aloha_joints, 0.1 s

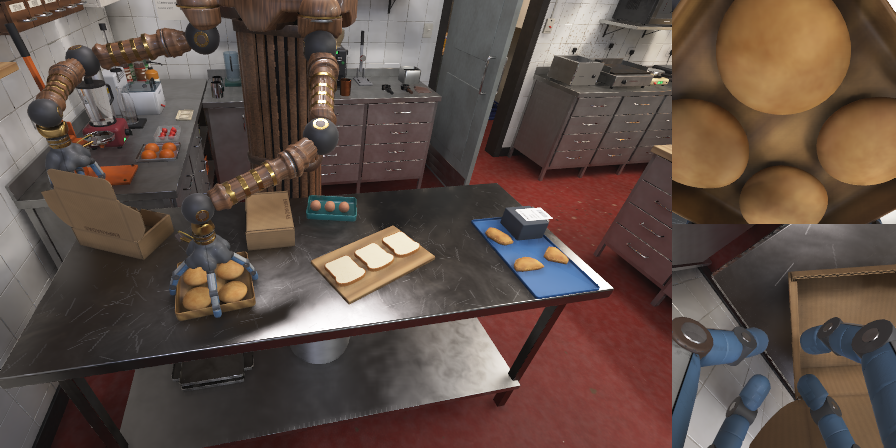R joints 64 81 -98 96 81 -86 -7, 667 -424 1036, -5 0 -100, 75 66 -4, 44, tips 0 -32 179, 32 0 179, 0 31 179, -32 0 179. L joints 24 69 -94 62 72 -77 74, 806 136 896, -1 0 -100, -84 -54 0, 195, tips 0 120 172, 121 0 171, 0 -118 172, -119 0 173. Torso joints 476. Base. Camera 1481 673 1723, -78 -19 -59, -26 96 4
[0.416, 1.196, -1.638, 1.090, 1.262, -1.349, 1.294, 1.00, 0.000, 0.120, 0.172, 0.121, 0.000, 0.171, 0.000, -0.118, 0.172, -0.119, 0.000, 0.173, 1.109, 1.406, -1.702, 1.682, 1.415, -1.503, -0.130, 0.22, 0.000, -0.032, 0.179, 0.032, 0.000, 0.179, 0.000, 0.031, 0.179, -0.032, 0.000, 0.179, 0.476, 0.000, 0.000, 0.000]

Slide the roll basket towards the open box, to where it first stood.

[0.349, 1.191, -1.614, 1.036, 1.257, -1.347, 1.302, 1.00, 0.000, 0.115, 0.174, 0.110, 0.000, 0.176, 0.000, -0.108, 0.176, -0.106, 0.000, 0.178, 1.110, 1.406, -1.701, 1.682, 1.416, -1.503, -0.130, 0.22, 0.000, -0.032, 0.179, 0.032, 0.000, 0.179, 0.000, 0.032, 0.179, -0.032, 0.000, 0.179, 0.475, 0.000, 0.000, 0.000]
